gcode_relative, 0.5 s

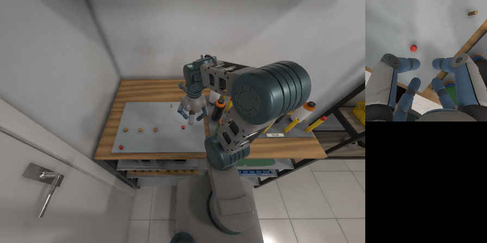R 441 131 111, 0 -1 -100, -15 -99 1, 39, tips 0 -29 157, 29 0 157, 0 29 157, -29 0 157. Base. Head 2 55. Camera 12 166 686, 57 2 -82, 3 -100 0

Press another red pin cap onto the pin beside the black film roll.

G91 G1 X0.0 Y38.6 Z-32.7 A0.0 B0.0 C0.3 S39.8
